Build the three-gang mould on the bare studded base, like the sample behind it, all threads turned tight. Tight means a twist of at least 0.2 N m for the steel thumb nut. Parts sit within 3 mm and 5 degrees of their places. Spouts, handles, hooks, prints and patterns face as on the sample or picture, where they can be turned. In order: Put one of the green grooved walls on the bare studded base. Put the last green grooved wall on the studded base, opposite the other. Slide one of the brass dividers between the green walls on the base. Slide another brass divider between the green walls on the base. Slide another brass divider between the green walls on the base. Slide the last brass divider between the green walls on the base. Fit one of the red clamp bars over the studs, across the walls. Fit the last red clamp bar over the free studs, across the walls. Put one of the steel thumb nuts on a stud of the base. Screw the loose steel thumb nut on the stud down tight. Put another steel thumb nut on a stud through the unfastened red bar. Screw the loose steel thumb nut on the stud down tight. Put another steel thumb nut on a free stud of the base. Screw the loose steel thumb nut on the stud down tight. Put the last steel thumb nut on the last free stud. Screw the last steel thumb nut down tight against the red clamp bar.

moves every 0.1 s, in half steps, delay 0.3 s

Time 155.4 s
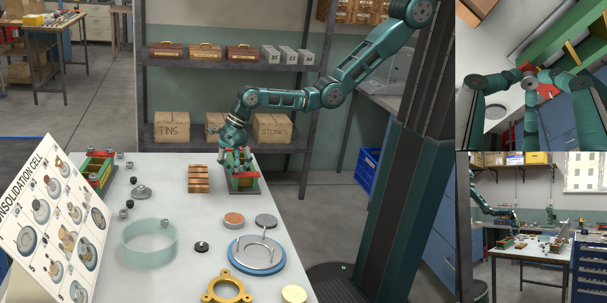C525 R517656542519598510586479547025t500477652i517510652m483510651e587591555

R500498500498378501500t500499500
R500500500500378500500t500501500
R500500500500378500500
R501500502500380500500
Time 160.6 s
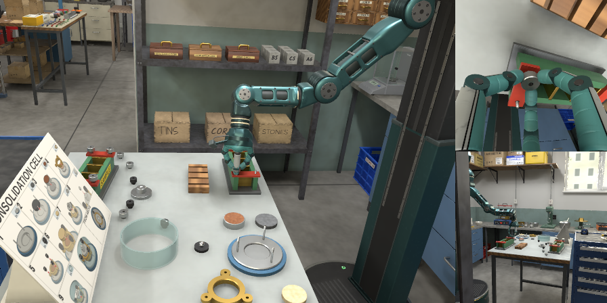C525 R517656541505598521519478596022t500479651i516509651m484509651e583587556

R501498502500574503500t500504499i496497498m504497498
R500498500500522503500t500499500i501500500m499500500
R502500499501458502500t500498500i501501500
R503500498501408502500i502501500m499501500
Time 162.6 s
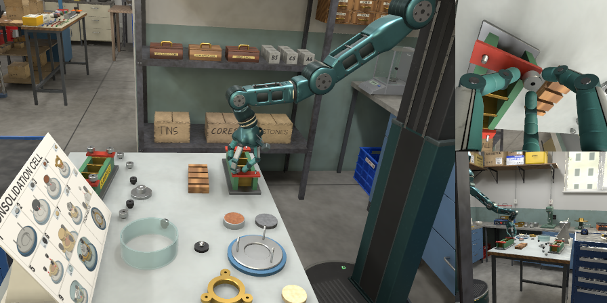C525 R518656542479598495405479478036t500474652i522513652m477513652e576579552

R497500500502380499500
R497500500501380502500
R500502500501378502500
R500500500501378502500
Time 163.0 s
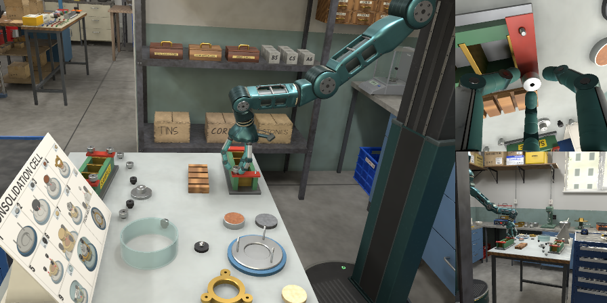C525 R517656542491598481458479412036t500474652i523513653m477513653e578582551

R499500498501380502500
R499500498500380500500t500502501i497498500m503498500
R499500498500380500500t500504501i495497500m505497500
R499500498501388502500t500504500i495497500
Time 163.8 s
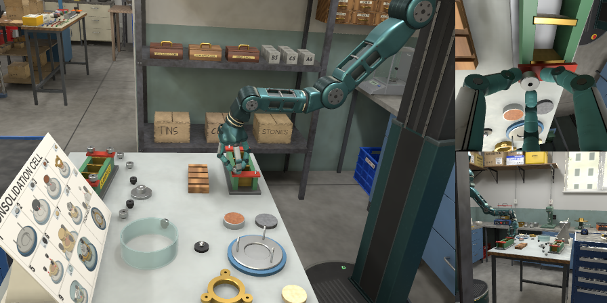C525 R517656541520598494594479474028t500477653i519511653m481511653e587590553

R503498500500508500500t500510495i488493494m513492493
R504498502500550500500i489494494
R504500502499594498500
R504500502499618498500t500512494i487492492m515491491
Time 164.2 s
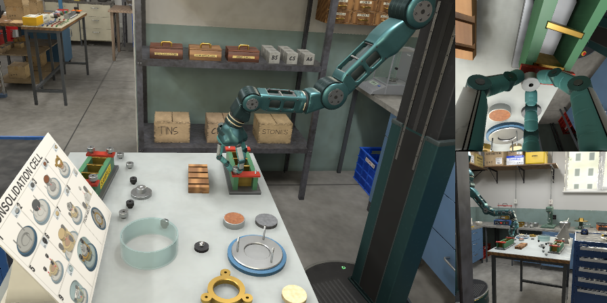C525 R517656542520598497597480486021t500480652i515509652m483510652e587591554

R504498502500622500500t500515493i483491490m519489489
R504498502500622500500t500518492i480489488m522487487
R504498502499620498500t500518491i479488487m523486485
R504498502499622498500
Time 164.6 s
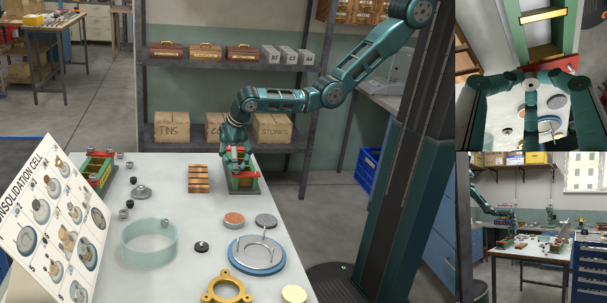C525 R517656542515598486574479436021t500480652i515509652m483510652e586589552

R506498501500622497500i480489487
R504498499500620497500t500517492m522487486
R504498499499620498500
R504498499500620500500
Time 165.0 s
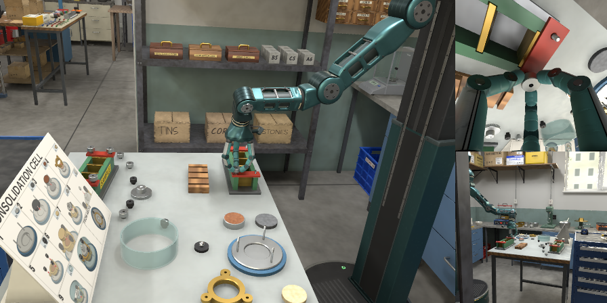C525 R517656542498598478497478402021t500481651i515509651m483510652e582585551

R503498500500620500500
R502498499497622500500
R502498499497622500500
R502498499497620500500
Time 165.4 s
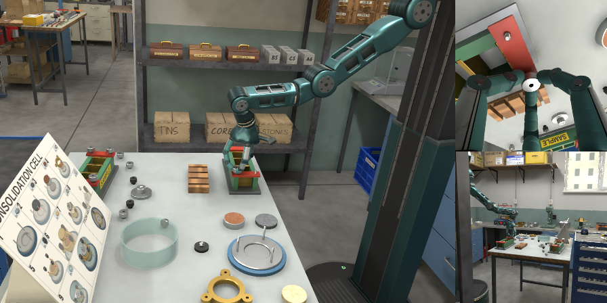C525 R517656541483598487423479440021t500481651i515509651m483510652e577580551

R502498499498622501500
R500498500498622501500t500516492i480489488
R500498500498622501500
R500498500498622501500
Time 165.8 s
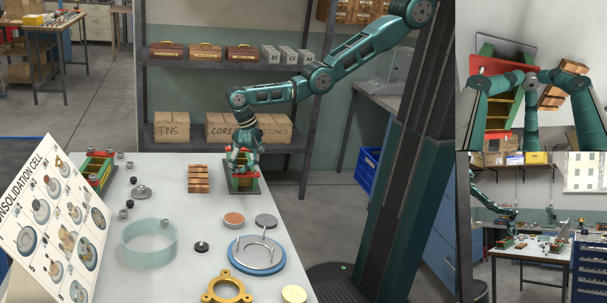C525 R517656541480598505405479521021t500481651i516509651m483510652e576579553

R498498501498622501500
R500498503498624501500
R500498503500624503500i479489487
R497498502501624504500i477488487m519489488
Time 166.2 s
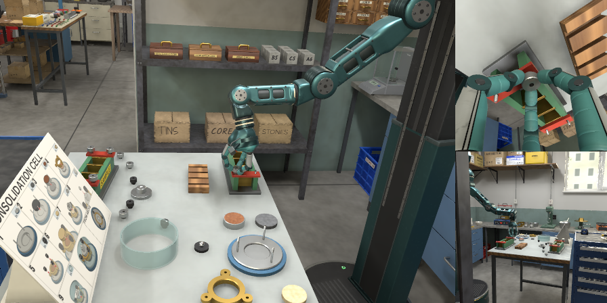C525 R517656541491598519455479587021t500481651i516509652m484509652e579583555

R495498504501622504500i477488486
R492498506501622504500t500518491i475487485m516491490
R492500509500616503500t500514494i480489490m511494494
R492500506500576503500t500506498i494497498m504498498
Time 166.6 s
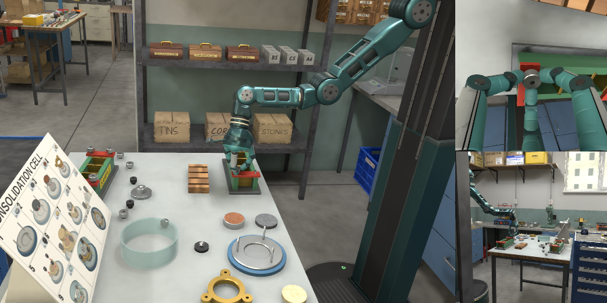C525 R518656541510598519539479590020t500481652i518511653m488507650e584588556

R495500506502532503500t500501500i501501501m500500499
R500500503t500499500i503502501m501499499
R500500503503496500500t500499499i504502500m501499498
R500500500503456500500t500499499i504502500m501500499
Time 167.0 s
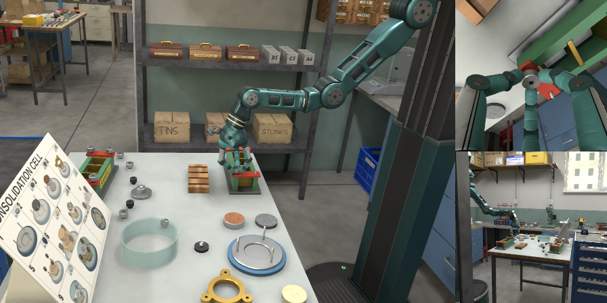C525 R517656541519598507589480540021t500479652i517510652m485508651e587591555

R500500500503414500500t500497499i504502500m499501499
R500500500500390500500i503502500
R502500499500386500500
R502500499500386500500t500501500
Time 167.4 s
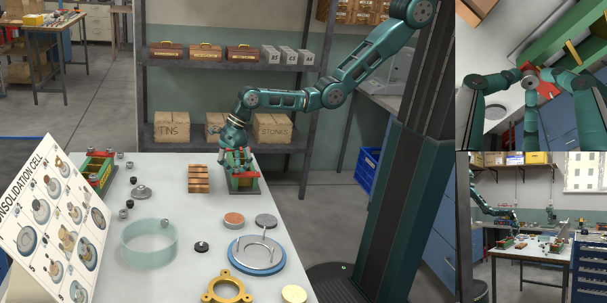C525 R517656541518598510586479547027t500477652i521512653m484509650e587591555

R502500499500388500500t500500501i496498499m498501502
R502500499500386500500t500502501i495497499m500500502
R502498499500394500500t500503501i495497500m500500502
R500498500499434498500t500504500i496498500m502499501
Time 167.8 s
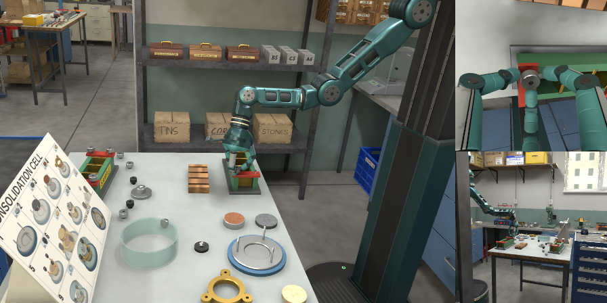C525 R518656542505598521525479594031t500474651i523514653m483510650e584588556

R500500500499480498500t500505500i501500500
R498500501500528500500t500502499i496498498m503498499
R497500500500558500500t500508496i487493494m511493494
R497500500500572500500t500513494i481489490m517490490
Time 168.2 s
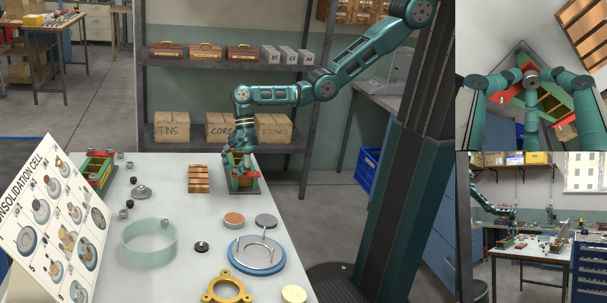C525 R518656541491598519458479589026t500478652i519511653m483510652e580585555

R497500500500574500500t500513494
R497498500498574501500t500515493i480488488m518490489
R498498501498576501500t500516492i479488487m520488487
R498500501500576500500t500518491i477487485m523487485
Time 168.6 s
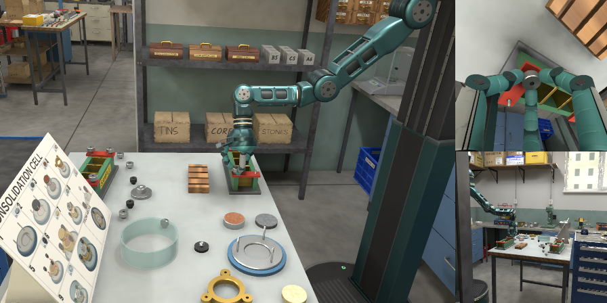C525 R518656541498598521489479597022t500480652i517510652m485509651e582586556

R498500501501576502500t500519490i476486484m523486484
R495500504501576502500i475485484m521487486
R497500502500574500500
R498500504500576500500t500519490i475485484m524486484
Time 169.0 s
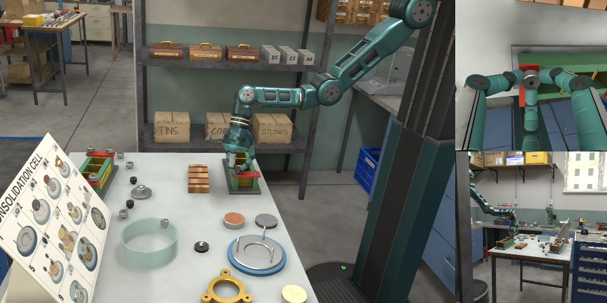C525 R518656541509598518541480589020t500480651i517510652m486508651e585589556

R500500503500572500500t500515493i481489489m519489488
R498500504503546500500t500505498i493496497m506496497
R501500502502518499500t500499500i501500500m499500500
Rt500498500i502501500
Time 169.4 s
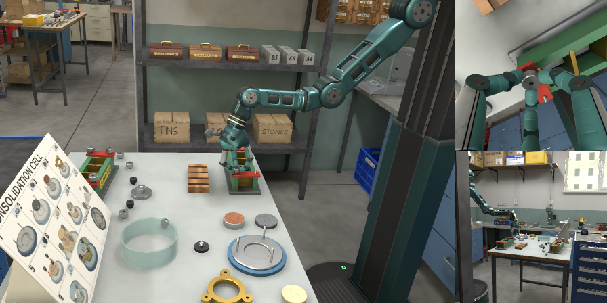C525 R517656541517598511581480555020t500480651i517510651m485509651e587591555

Rt500498500i502501500m499501500
Rt500498500i502501500
R500500500500502500500t500497500i503502500m498501499
R500500500
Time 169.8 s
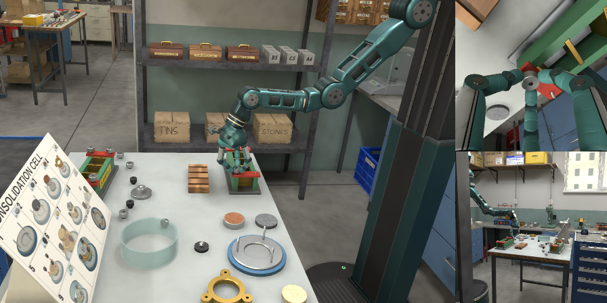C525 R517656541519598507591480537024t500478651i517510652m483510652e587591555

R500500500500494500500t500499500m498501500
R502500499500456500500i502501500m496502500
R502500499502414499500t500499501i502501501m496502501
R500500497501392502500
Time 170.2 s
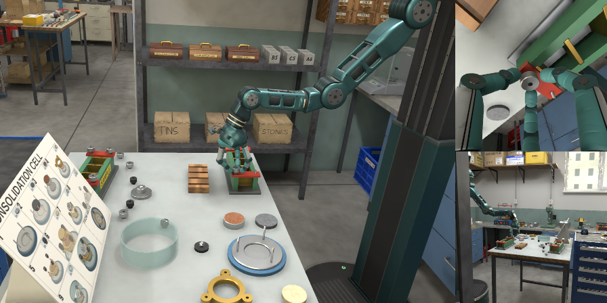C525 R517656542519598507591480536030t500475652i520512652m481511651e587591555

R502500496500386500500
R502500499500386500500
R501498502500388500500t500503500i498499500m502499500
R503500500500386500500t500505500i496498500m504498500
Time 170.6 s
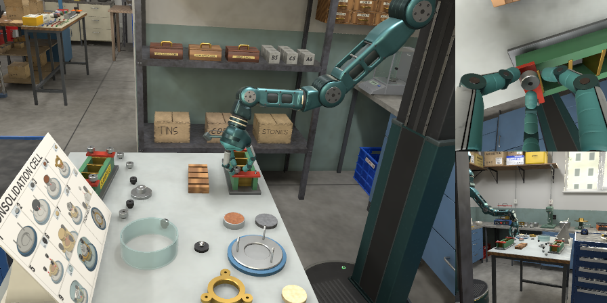C525 R518656541511598518553479582035t500474652i522513652m478513652e586590555

R502500499500394500500t500505500i496497500
R502500499500432500500t500505500i496497500m504498500
Rt500501500i498499500m501499500
Rt500510495i486492493m513492493
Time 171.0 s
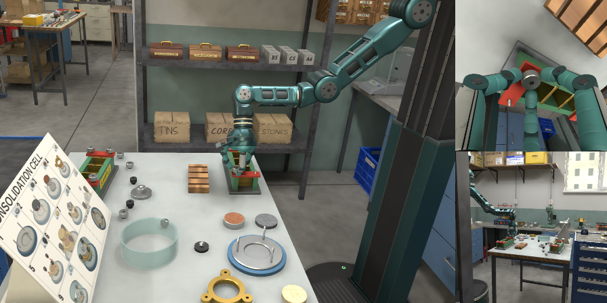C525 R518656541494598520475479595030t500477652i520512653m480512652e582586556

R501500502499500498500t500514493i482489489m517490490
Rt500510495i486492492m512493493
Rt500511495i485491491m513493493
R500498500501506502500t500514493i481489489m516491491
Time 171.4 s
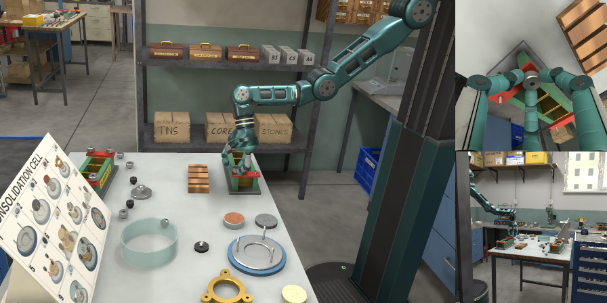C525 R518656541490598519457479588022t500481652i518510652m484509651e580584555

R500498500501532502500t500516492i478487487m519489489
R498498501500560500500t500514493i480488488m517490490
R498498501500572500500i481489489m516491491
R498498501500572500500t500516492i479487487m519489488
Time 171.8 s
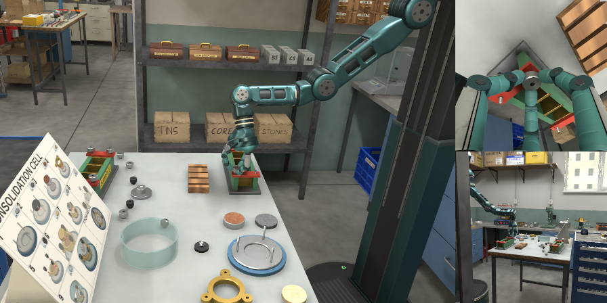C525 R517656541491598519460479589021t500481651i517510652m484509651e580584555

R498498501500556500500t500517491i475486484m522488486
R500498503500538500500t500518490i475485483m523487485
R500498503501528502500
R501498502501526502500t500519490
